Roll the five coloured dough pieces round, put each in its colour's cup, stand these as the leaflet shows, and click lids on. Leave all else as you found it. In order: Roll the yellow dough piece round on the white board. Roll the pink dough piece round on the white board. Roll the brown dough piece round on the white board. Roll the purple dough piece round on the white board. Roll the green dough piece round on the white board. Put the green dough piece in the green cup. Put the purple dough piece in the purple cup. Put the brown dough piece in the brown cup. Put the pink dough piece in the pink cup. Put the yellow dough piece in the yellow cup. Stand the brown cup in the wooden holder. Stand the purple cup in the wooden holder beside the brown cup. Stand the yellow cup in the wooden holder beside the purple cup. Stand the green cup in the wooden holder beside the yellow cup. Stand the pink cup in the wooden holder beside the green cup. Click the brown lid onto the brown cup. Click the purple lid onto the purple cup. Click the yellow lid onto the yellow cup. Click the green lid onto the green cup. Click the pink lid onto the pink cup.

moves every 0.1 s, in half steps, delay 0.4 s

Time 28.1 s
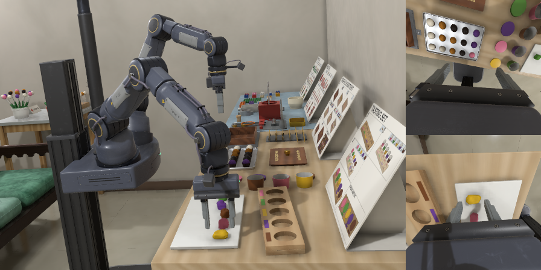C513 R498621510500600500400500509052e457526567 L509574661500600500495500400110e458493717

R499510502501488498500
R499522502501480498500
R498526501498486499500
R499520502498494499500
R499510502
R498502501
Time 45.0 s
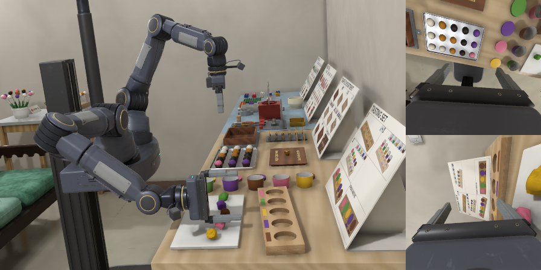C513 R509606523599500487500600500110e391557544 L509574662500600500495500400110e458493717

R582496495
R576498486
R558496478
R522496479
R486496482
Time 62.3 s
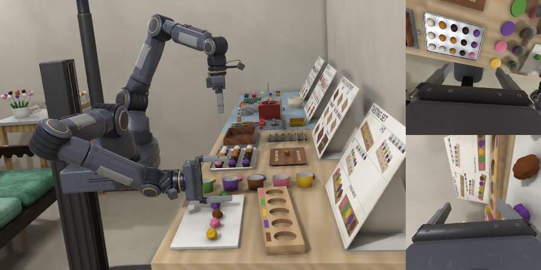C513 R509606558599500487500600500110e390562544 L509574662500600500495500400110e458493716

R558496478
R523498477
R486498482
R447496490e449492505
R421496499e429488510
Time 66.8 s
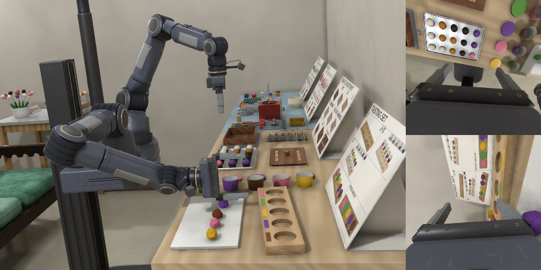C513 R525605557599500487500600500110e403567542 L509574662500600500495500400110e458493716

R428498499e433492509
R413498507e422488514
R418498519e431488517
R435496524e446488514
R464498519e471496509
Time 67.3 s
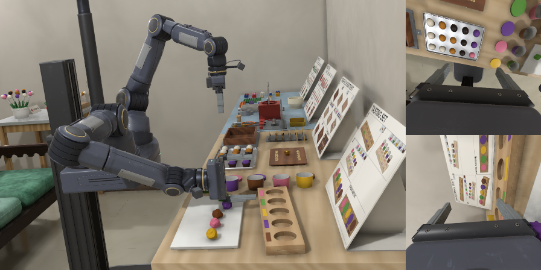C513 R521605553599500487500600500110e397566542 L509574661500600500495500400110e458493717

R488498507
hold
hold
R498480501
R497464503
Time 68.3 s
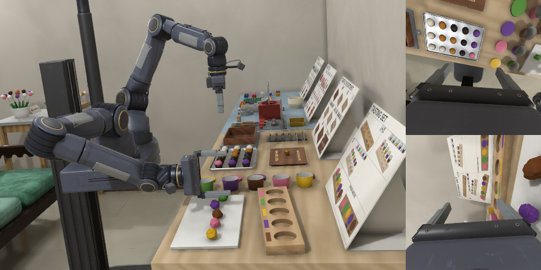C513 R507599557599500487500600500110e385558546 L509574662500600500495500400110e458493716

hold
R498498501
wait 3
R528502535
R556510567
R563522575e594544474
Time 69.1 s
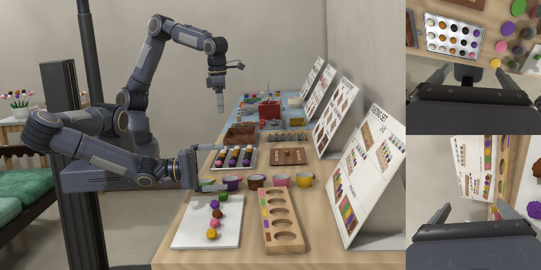C513 R506597557599500487500600500110e383556547 L509574662500600500495500400110e458493716

R548532559e575558483
R528534535
R515530514
R514516504
R524504502
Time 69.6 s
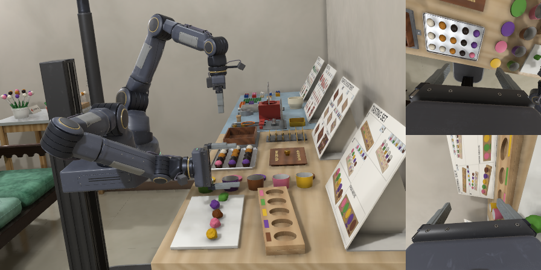C513 R518601570599500487500600500110e401564542 L509574661500600500495500400110e458492716

R546498498e542510499
R559498495e552510500
R541498488e533504501
R509496484e502498501
R466496487e466496501
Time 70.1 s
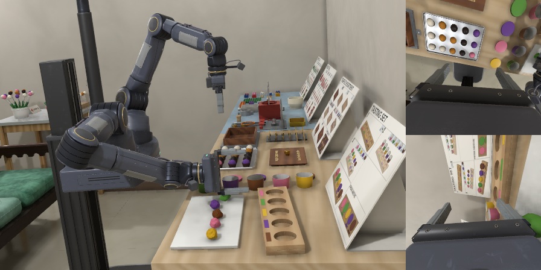C513 R526606572599500487500600500110e409570541 L509574662500600500495500400110e458493716

R437496495e441494503
R419498507e430494506
R417500517e433494509
R439498525e455496506
R468496527e481500503
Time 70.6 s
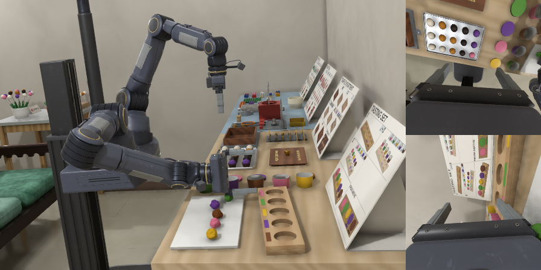C513 R524606568599500487500600500110e406569541 L509573661500600500495500400110e458492716

R506496524e515512498
R539498517
R569500506
R582496495e576512496
R578496486e563510498
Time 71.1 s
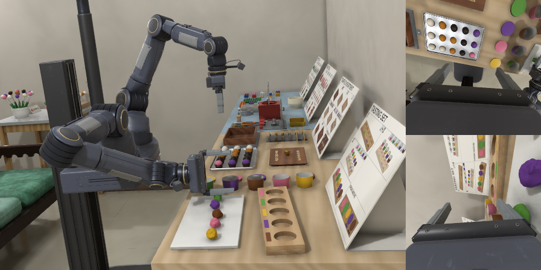C513 R512606574599500487500600500110e397568542 L509574662500600500495500400110e458493717

R558498478e543506501
R521498477
R484498481
R447496488
R421498499e427490503
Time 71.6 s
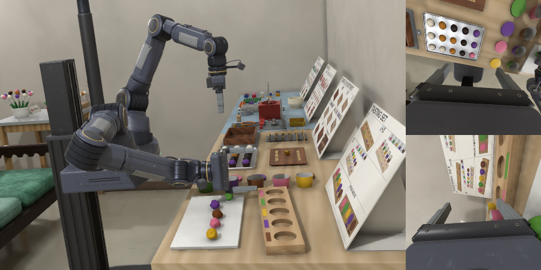C513 R532606571599500487500600500110e414571541 L509574661500600500495500400110e458493716

R408498510e417496509
R414498520e425496511
R439496527
R469498529
R512498524
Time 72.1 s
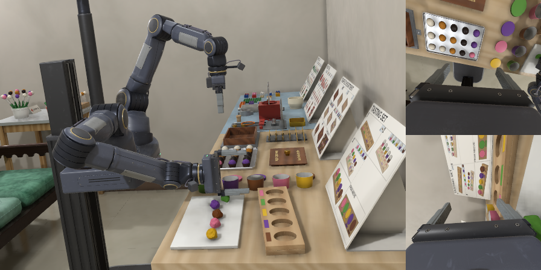C513 R517606569599500487500600500110e400568542 L509574661500600500495500400110e458493717

R546498514e552520493
R570498502e565516491
R579498492e572508493
R571496484e561506498
R546496477
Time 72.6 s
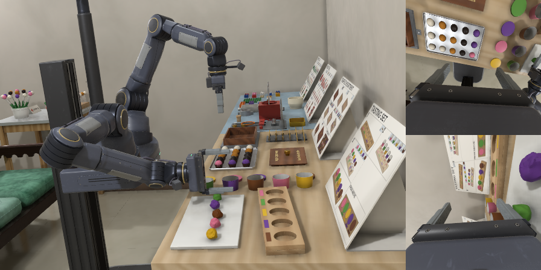C513 R514605575599500487500600500110e399569542 L509574662500600500495500400110e458493716

R510498478
R474498482
R439496494e441490503
R417498502e423492508
R411498513e422492512
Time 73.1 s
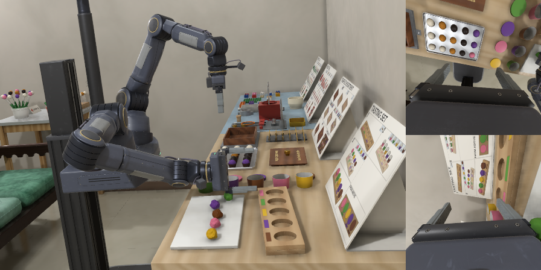C513 R528605570599500487500600500110e410570541 L509574661500600500495500400110e458493716

R421498522e432498515
R451498526
R487498525
R528498520
R561498510e567520489
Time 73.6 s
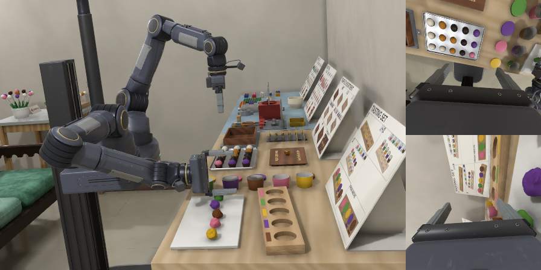C513 R509605571599500487500600500110e392567543 L509573661500600500495500400110e458493717

R581498499e579520490
R584498488e576512494
R572496480e559504497
R546496477
R508498479
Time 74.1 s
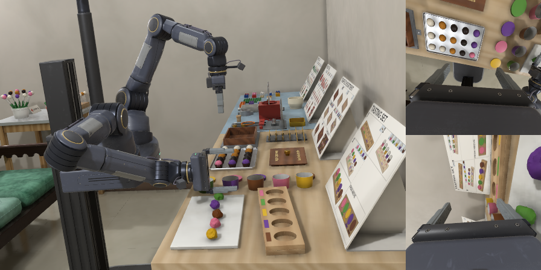C513 R518605575599500487500600500110e403571542 L509574662500600500495500400110e458493716

R469498483
R438496493e439494504
R420498505e426492507
R421498516e433496511
R435496524e445496510
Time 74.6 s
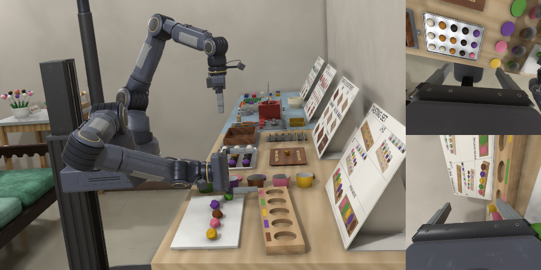C513 R526605569599500487500600500110e408570541 L509574661500600500495500400110e458492716

R466498526
R504500524
R543500516
R571496507e575516491
R584496496e577512492
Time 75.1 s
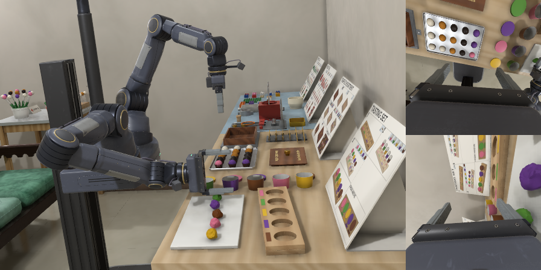C513 R510605573599500487500600500110e393569543 L509573662500600500495500400110e458493716

R585498486e575510498
R564496478e552500500
R533496476e520502501
R493498479
R456496488
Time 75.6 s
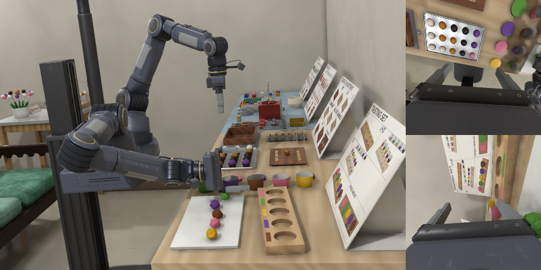C513 R528605573599500487500600500110e411572541 L509574662500600500495500400110e458493716

R426498499e433488503
R412498509e421494508
R420498520e427498509
R435496524
R464498517
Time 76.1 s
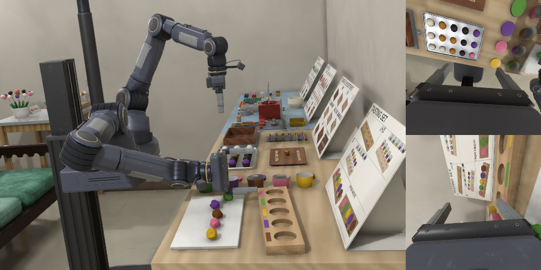C513 R524605568599500487500600500110e405570542 L509574662500600500495500400110e458493716

hold
hold
hold
R498480501
R496464501
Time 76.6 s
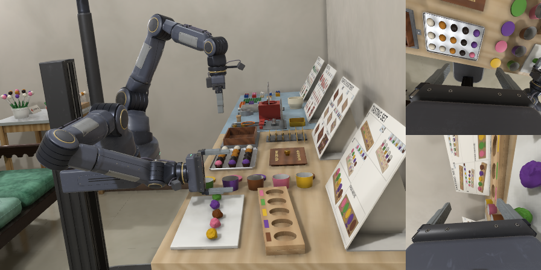C513 R510605572599500487500600500110e393569543 L509574662500600500495500400110e458493716

R491458504e491466504
R486466505
R489478503
hold
hold
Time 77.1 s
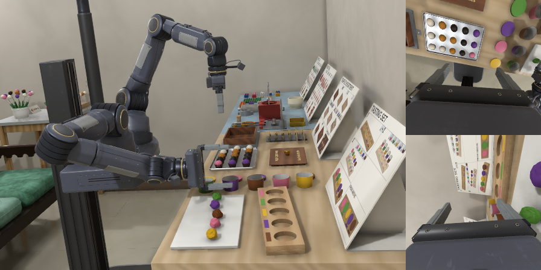C513 R510599572599500487500600500110e392564543 L509574662500600500495500400110e458493716

R499498502
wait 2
B500498500
B501492498
B503483496
B505474495
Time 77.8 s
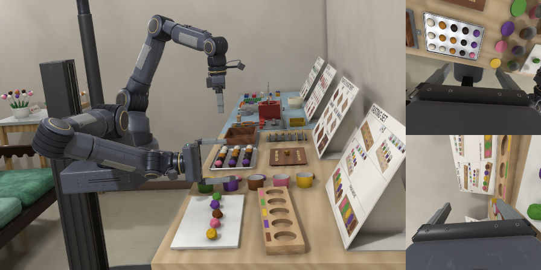C513 R509597572599500487500600500110e391561544 L509574662500600500495500400110e458493717

B507466493
B508459492
B508452490
B509445489
B510441488
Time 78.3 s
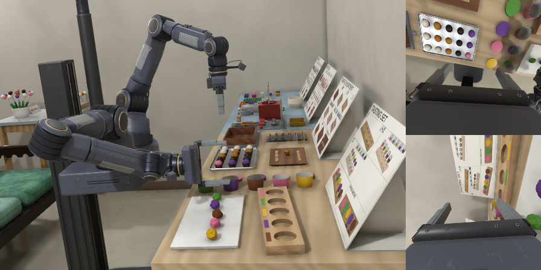C513 R508597563599500486500600500110e390561533 L510574652500600500494500400110e460494705

B511435487
B512434486
B512433486
B512430486
B511431486
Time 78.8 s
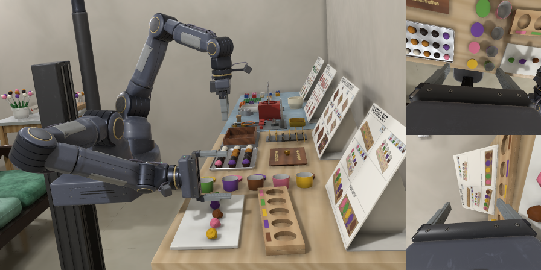C513 R507597529598500482500600500110e387561503 L512574618500600500489500401110e464494671

B511433486
B511437487
B511440488
B510445489
B509451490
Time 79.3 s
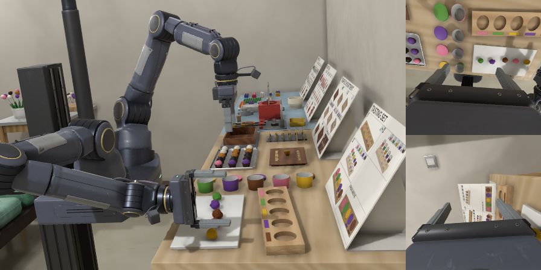C513 R503597486597500477500600500110e382561467 L513574574500600500484500401110e467493631

B507458491
B506467493
B505474494
B503483496
B501492498
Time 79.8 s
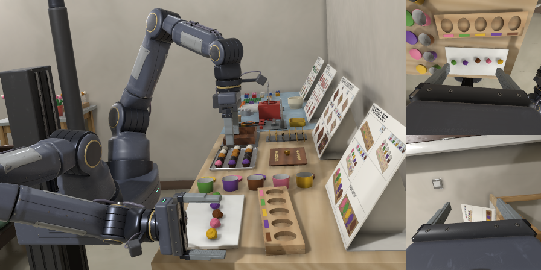C513 R498597451596500473500600500110e377561439 L512574539500600500480500402110e469493600

hold
hold
hold
hold
hold
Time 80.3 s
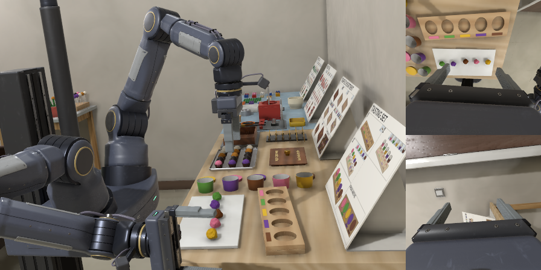C513 R496597440596500471500600500110e375561431 L511574528500600500478500402110e469493591

hold
R501470502 L494514521500502500460
R504442501e505440505 L489530541500504500460
R505416504e505416514 L484544560500506500460
R506404502e502402523 L481554569500506500500
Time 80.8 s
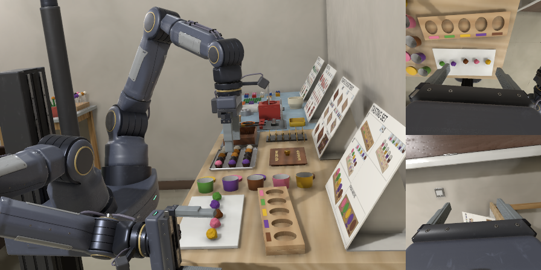C513 R496597440596500471500600500110e375561431 L511574528500600500478500402110e469493591

R508408502e505404528 L480558575500506500500
R506420502e501412534 L479560577500508500460
R503434503e505420535 L479562579500508500462
R503452503e511434530 L479560577500506500500
R501472502e509460519 L480560575500506500500
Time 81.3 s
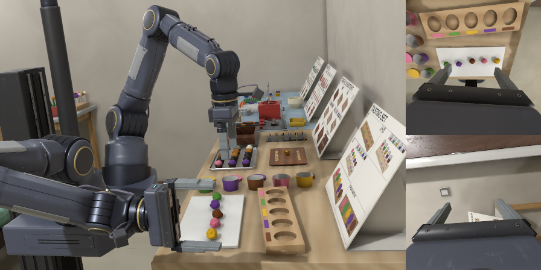C513 R497576440596500471500600500110e376539436 L507586543500600500474500404080e467491600

L478560573500508500500
L480558565500508500500
L485556556500506500500
L488554542500504500500
L492548531500504500500
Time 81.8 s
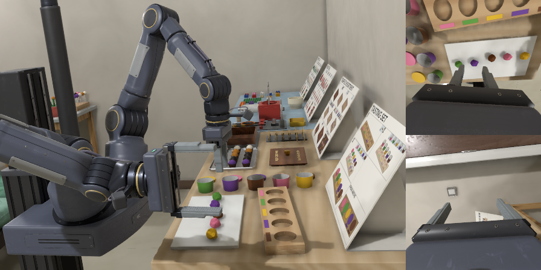C513 R498566440596500471500600500110e377524443 L502602561500600500468500405042e467491608

L493538519
L494530513500502500500
L498516506
hold
hold
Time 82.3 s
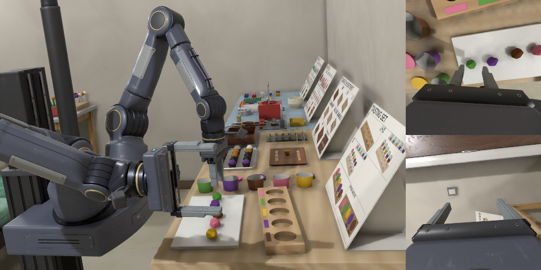C513 R498566440596500471500600500110e377524443 L499616573499600500463500407042e472493608

hold
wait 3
L497498503
hold
hold
hold
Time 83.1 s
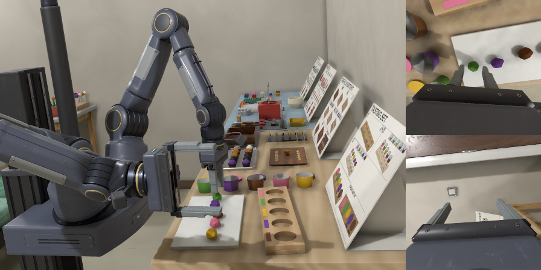C513 R498566440596500471500600500110e377524442 L499619574500600500462500407042e474494607

L495510503
L490520506501502498500
L492524506
L495524503
L498520501
L499514502
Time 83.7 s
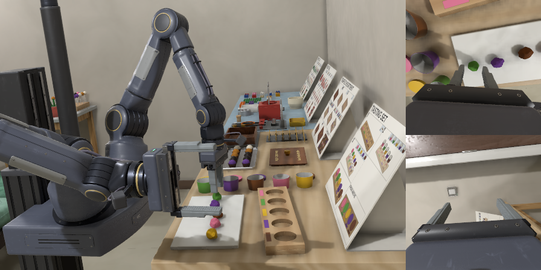C513 R498566440596500471500600500110e377524442 L498621574500600500462500407042e474495606

L499508502
hold
hold
hold
L499498502498500499484
